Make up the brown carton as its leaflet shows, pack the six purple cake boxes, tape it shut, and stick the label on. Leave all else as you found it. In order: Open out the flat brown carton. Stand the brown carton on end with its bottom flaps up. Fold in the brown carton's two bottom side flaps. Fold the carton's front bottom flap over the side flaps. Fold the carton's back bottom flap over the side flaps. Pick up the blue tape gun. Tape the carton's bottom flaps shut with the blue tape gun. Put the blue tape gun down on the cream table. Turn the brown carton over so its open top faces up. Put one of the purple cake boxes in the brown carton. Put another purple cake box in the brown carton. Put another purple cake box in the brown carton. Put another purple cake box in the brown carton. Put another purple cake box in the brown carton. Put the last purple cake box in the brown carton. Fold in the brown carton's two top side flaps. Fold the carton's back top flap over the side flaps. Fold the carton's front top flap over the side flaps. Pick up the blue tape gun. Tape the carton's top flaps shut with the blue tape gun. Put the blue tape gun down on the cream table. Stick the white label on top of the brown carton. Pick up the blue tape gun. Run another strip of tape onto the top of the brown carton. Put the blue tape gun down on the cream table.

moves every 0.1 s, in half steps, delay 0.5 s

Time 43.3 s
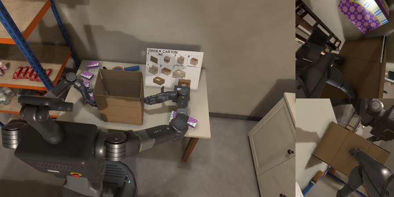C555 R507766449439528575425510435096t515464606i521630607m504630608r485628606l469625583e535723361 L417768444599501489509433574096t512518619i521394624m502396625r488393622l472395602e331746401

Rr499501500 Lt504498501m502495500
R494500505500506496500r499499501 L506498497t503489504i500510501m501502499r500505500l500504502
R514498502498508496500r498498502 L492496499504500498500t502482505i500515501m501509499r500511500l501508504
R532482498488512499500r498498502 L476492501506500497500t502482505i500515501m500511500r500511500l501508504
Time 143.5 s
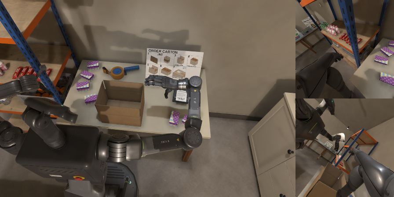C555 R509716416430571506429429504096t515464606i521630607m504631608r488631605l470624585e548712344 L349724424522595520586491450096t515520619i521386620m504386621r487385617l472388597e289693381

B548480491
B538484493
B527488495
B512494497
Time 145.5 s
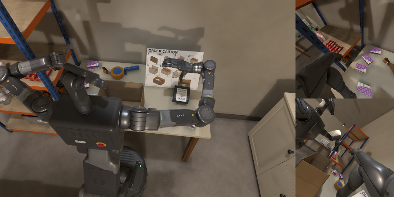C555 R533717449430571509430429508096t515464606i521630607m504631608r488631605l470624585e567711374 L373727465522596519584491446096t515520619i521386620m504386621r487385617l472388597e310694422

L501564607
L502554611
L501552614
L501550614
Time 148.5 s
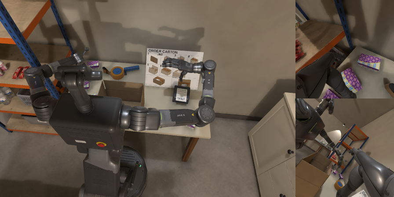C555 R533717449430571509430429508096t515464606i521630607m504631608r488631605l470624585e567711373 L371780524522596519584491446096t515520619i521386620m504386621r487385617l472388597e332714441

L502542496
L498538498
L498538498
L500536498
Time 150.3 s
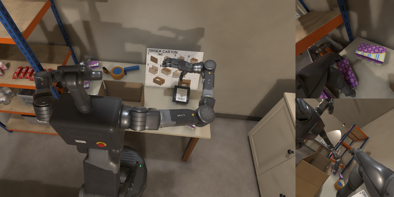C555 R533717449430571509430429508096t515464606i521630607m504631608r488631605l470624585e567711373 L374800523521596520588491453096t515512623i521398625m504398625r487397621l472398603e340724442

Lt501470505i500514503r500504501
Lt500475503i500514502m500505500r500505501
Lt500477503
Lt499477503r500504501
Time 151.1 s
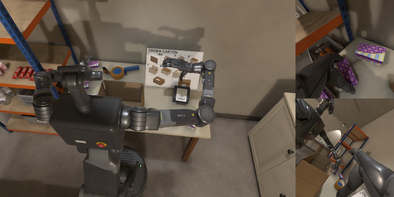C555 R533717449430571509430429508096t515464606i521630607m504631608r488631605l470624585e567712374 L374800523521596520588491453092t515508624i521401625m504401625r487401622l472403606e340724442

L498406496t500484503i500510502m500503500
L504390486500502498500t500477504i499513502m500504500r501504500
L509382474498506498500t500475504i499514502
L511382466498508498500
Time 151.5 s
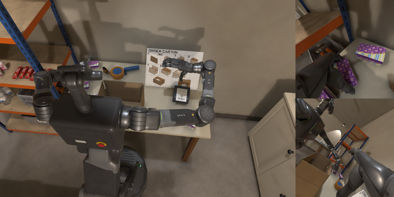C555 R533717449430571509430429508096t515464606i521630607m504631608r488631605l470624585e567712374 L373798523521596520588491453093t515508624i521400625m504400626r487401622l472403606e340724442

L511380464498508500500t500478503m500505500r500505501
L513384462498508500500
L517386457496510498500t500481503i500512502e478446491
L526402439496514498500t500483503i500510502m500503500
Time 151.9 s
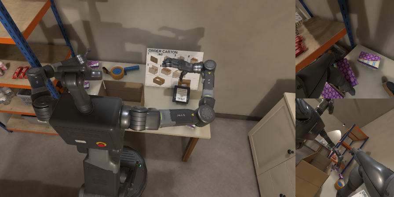C555 R533717449430571509430429508096t515464606i521630607m504631608r488631605l470624585e567711373 L375776520522596520587490451093t515508624i521400625m504400626r488401621l472403606e332713442

L533418419496518498500t499485503i500509502r500504501
L539444401496522498500t499486503i500508502m500502500r500503500
L543464393496524498500t499487503
L548476391496526498500t500484503i500510502
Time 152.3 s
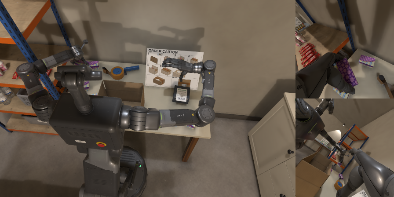C555 R533717449430571509430429508096t515464606i521630607m504631608r488631605l470624585e567712373 L378752512523596517584489446092t515507624i520400625m504401626r487401622l472403606e327703439

L550478390496528498500t500481504i500511502r501504501
L555478394496530498500t500480504m500503501
L563476398496532498500
L575474410496536498500
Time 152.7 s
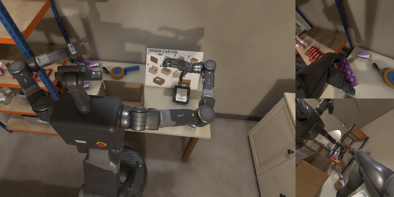C555 R533717449430571509430429508096t515464606i521630607m504631608r488631605l470624585e567712374 L385740496526596513576488436094t514509624i521400625m504400625r487401622l472403606e323698436

L587470423498540498500t500479504i500512502m500504500
L598468441500546498500t500478504i500513502m500505500
L603466457500548498500t500477504
L605466467502544498500t500478504r500504501e577472544
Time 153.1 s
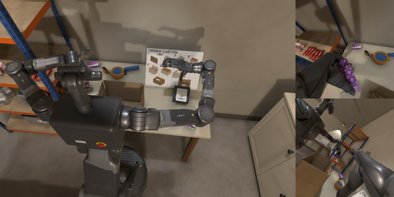C555 R533717449430571509430429508096t515464606i521630607m504631608r488631605l470624585e567712374 L398734471529596505559486421094t514509624i521400625m504400626r488401622l472403606e322696436

L593468473502538496500m500504500
L557480482500524498500t500480503
hold
L498498498500500498500
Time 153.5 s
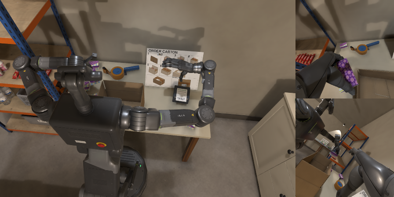C555 R533717449430571509430429508096t515464606i521630607m504631608r488631605l470624585e567712374 L418728458529595496532486406093t515508624i521400625m504400626r488401622l472403606e334692445

Lt501482503i499511502r500503500
Lt501484503i499510502m500503500
Lt500487503i500508502m500502500 B499500499
Lt500488503 B492499489
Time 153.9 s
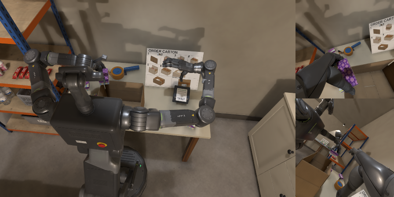C555 R534717449430571509430429508096t515464606i521630607m504631608r488631605l470624585e567712374 L431724454529595491514487402092t515508624i521401625m504400626r488401622l472403606e344688450

B480498473
Lt500482503i499511502m500503500 B466497455
Lt500480504i499512502r500504501 B457497444
Lm500504500 B454496439
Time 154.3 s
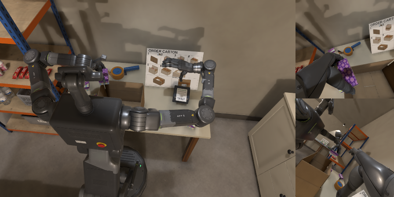C555 R533717449430571509430429508096t515464606i521630607m504631608r488631605l470624585e567712373 L431724454530595491514486402093t515509624i521400625m504400626r487401622l472403606e344689450

B457496444
Lt500482503i500511502r500503500 B466497456
Lm500503500 B480499473
hold
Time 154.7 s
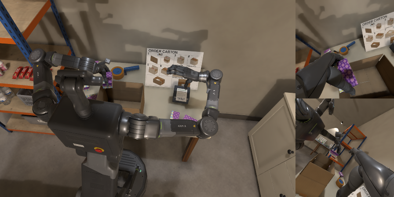C555 R542717424431571517431429517096t515464606i521630607m504631608r488631605l470624585e567712343 L441724441528595488503486401093t515508624i520400625m504400626r487401622l472403606e354688447

Lt499484503i500510502
Lt499486503i500509502m500502501
Lt499487503i500508502
L497494488
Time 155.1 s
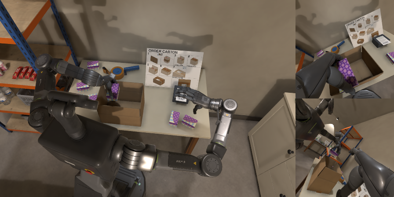C555 R547716392434570526434429525096t515464606i521630607m504631608r488631605l470624585e563712316 L450723422527595485490487401093t515509624i520401625m504401625r487401622l472403606e363689442

Lt500482504i500511502m500503500r500504501
Lt501477504i500513502m500504500
Li500514502
Li500513502
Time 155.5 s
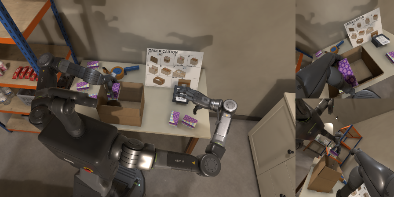C555 R548717395434571526434429526096t515464606i521630607m504631608r488631605l470624585e561713312 L450724425526595484489486402094t514509624i521400626m504400626r487401622l472403606e364689442

hold
L500498500t500480503i499512502
L523504519
L555512545
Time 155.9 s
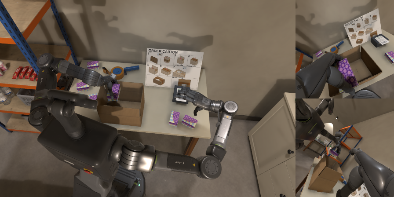C555 R547717393434571526434429526096t515464606i521630607m504631608r488631605l470624585e561712312 L450724424527595484489487401093t515508624i521401626m504401626r487401622l472403606e365689442

L574520563t500482503i500511502m500503500r501503500
L576524565t500484503i500510502
L559538552t500485503m500502500
L539554534t500486503i500509502
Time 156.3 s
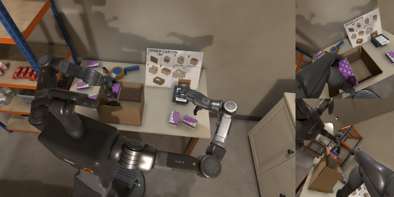C555 R548717393434571526434429526096t515464606i521630607m504631608r488631605l470624585e561712312 L452724426526595484489487402092t515508624i520401625m504401626r487401622l472403606e366689442

L518544516
Lt500485503i500510502
L498500498502500500500t500482503i500511502m500503500r500504501
Lt500481503i500512502
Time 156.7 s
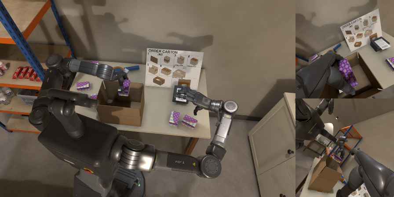C555 R548717393434571526434429526096t515464606i521630607m504631608r488631605l470624585e561712312 L467731438526595483489486402093t515509624i520401626m504401626r488401622l472403606e376693443

hold
Lt500483503i500510502r500503500
Lt500486503i500508501m500502500e500490500
Lt500487503e500466500
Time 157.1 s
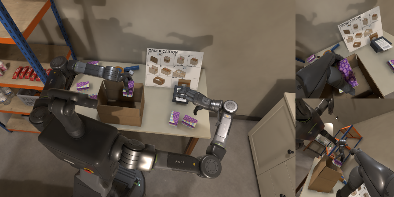C555 R548717393434571526434429526096t515464606i521630607m504631608r488631605l470624585e561712312 L470736440526595484489486402093t515509624i521400626m504401626r488401622l472403606e378696443

Lt500487503m500501500e497446497
Re500502500 Lt500487503i499507502e499442496
Le501448494
Lt500485503i500509502m500502500r500504501e501462496
Lt500482503i500512502m501503500
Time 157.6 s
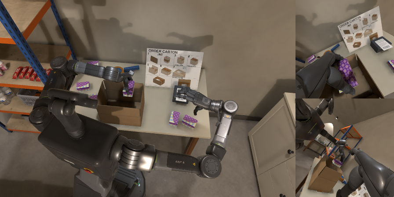C555 R548717393434571526434429526096t515464606i521630607m504631608r488631605l470624585e561712312 L470737440526595484489487402093t515509624i521401626m504401626r487401622l472403606e378695443

Lt500481503m501504500
hold
Lt500484503i500510501m500503500
L498498498t500487503i500508502m500502501r500503500
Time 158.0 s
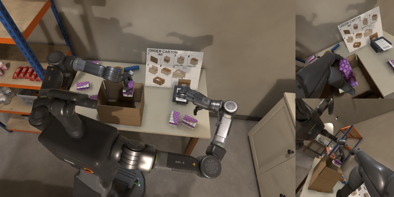C555 R548716393434571526434429525096t515464606i521630607m504631608r488631605l470624585e561712312 L470736440526595485489487401094t515509624i520400625m504400626r487401622l472403606e377684442

L498522498t500488503i500507502m500501501
L498552498t500489502m500501500
L497580497t500484503i500510502m500502500
L498592498t500477504i499514502m500504500r500504501
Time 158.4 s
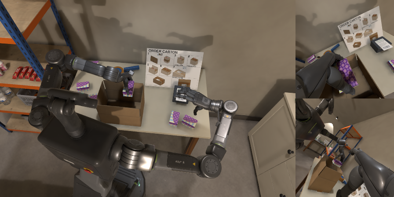C555 R548717393434571526434429526096t515464606i521630607m504631608r488631605l470624585e561712312 L470737440526595484489487402092t515508624i521401626m505401625r487401622l472403606e377683442

L498600498t500479504i499513502
L496598499t500481503i499511501m500503500
L496596499i500511502
L497598497
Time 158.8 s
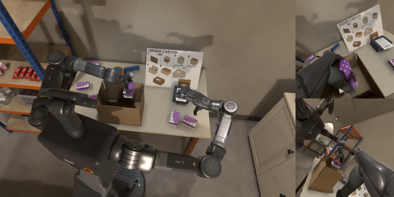C555 R548717393434571526434429526096t515464606i521630607m504631608r488631605l470624585e561712312 L470742440526595484489487401094t515510624i521400626m505400626r487401622l472403606e377686442

L498598498t500484503i500510502e515556495
L498598498t500486503i500510502m500503500r501503501e513554493
L498588498t500487503i500509502m500502500e510552491
L498572498t500487503e510542491
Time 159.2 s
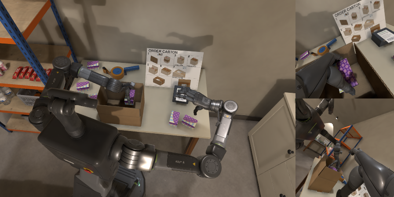C555 R548717393434571526434429526096t515464606i521630607m504631608r488631605l470624585e561712312 L470762440526595484489487402093t515509624i520401626m504401626r487401622l472403606e379697443

L496552499t500485503r500502500
L496536501t500482504i500511502
L498520498m500503501
Lt500482504r500503500
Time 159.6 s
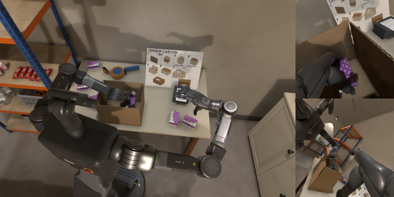C555 R548717393434571526434429526096t515464606i521630607m504631608r488631605l470624585e561712312 L470786440526595484489486402093t515509624i521401626m504401626r487401622l472403606e382712441

L498498498t500481504
Lt500479504i499513502m500504500r500504501
L498498498t500482504i499511502r500504501
Lt500493502i500505501m500502500r500502500
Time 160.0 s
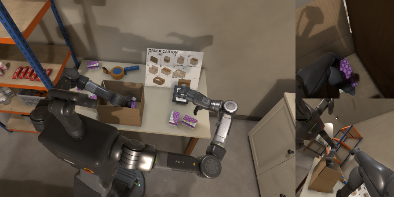C555 R548717393434571526434429526096t515464606i521630607m504631608r488631605l470624585e561712312 L470797440526595484489487402094t515509624i521400626m504400626r487401622l472403606e383717440

Lt500501500i500499500m500499500r500499500
Lt500501499m500498500r500498500l500499500
Lt500501499i500498500m500497500r500497500l500498499
Lt500502499i500498500m500497500r500497500l500498499
Lt500505499i500496499m500495500r500495500l500496498
Lt500505498i500493496m500493497r500492498l500494497
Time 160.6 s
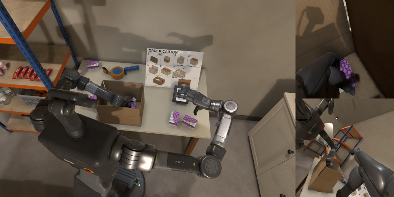C555 R548717393434571526434429526096t515464606i521630607m504631608r488631605l470624585e561712312 L470798440526595484489487401095t515510624i521400626m504401626r487401622l472403606e383718440

Li501491495m500494497r500493497l500493496
Li500495497l501495497
Lm500498499l500496497
L498478500l500497498
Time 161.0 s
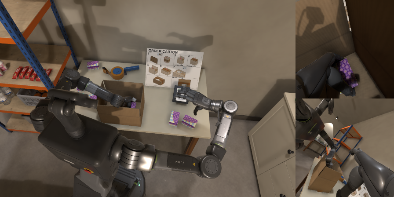C555 R548717393434571526434429526096t515464606i521630607m504631608r488631605l470624585e561712312 L470797440526595484489487401096t515512623i521397625m504398626r487398622l472402605e384718440

L498452500
L498428500l499497498
L498414498i501496498l500499499
L498398498500502500500
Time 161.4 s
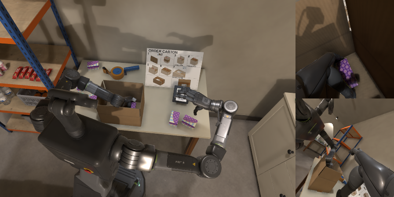C555 R548717393434571526434429526096t515464606i521630607m504631608r488631605l470624585e561712312 L470797440526595484489487401096t515516621i521392623m504391623r487390620l472394601e383718440

L498382498
L498378500
L498376500l499498499
L498376498
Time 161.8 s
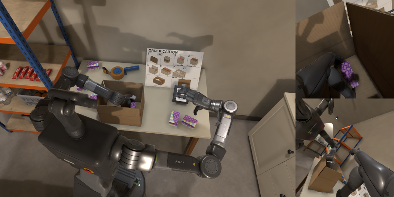C555 R548717393434571526434429526096t515464606i521630607m504631608r488631605l470624585e561712312 L470789440526595484489487401096t515516621i520393624m504390623r487389619l472391599e382713441

L498374498498498500500
L485380505492486500500l500499499e488430492
L469390515484470502500
L436418535480460502500l500499499
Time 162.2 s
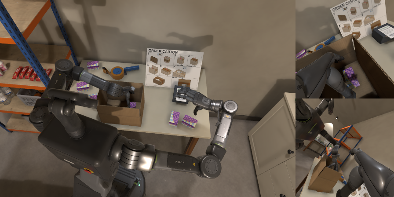C555 R548717393434571526434429526096t515464606i521630607m504631608r488631605l470624585e561712312 L470763440526595484488487402096t515516621i521393624m504390623r487389619l473394601e379696443

L407456550482458502500l499496497
L389482560484458502500l499496498
L383492561484462504500
L387496561486464503500
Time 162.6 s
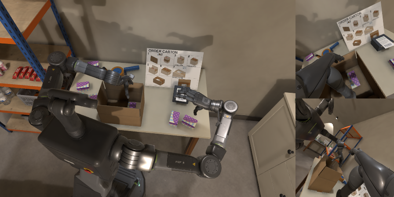C555 R548717393434571526434429526096t515464606i521630607m504631608r488631605l470624585e561712312 L469741440527595483492485401096t515516621i521393624m504390623r487389619l472392600e377685442

L387498561486464503500l500501500
L389498560487464505500l500501500
L385500561487464505500e437504473
L385500561491464506500e440504473
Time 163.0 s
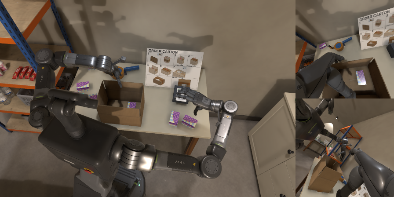C555 R548717393434571526434429526096t515464606i521630607m504631608r488631605l470624585e561712312 L449729451532593479525471408096t515516621i521393624m504390623r487389619l472392600e359681439

L386498559494464508500e452506476
L388498558496464509500e460504478
L386500559496462509500e467504481
L386504559496462509500e474502483
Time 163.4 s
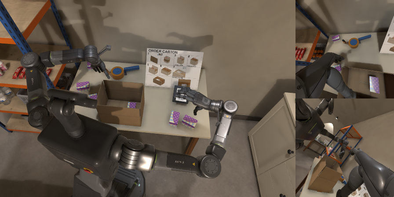C555 R548717393434571526434429526096t515464606i521630607m504631608r488631605l470624585e561712312 L426729465535591479549463421096t515516621i521393624m504390623r487389619l472392599e343683434

L392508557496462511500
L397524554497458513500
L406542548499454513500
L424566538501452514500
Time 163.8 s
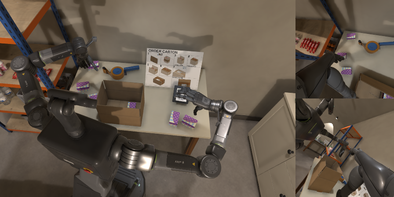C555 R548717393434571526434429526096t515464606i521630607m504631608r488631605l470624585e561712312 L406729476536592483567462436096t515516621i521393624m504390623r487389619l472392599e336684430

L443584529502452516500
L467598518502456518500
L485604507504460516500
L496606501504464516500
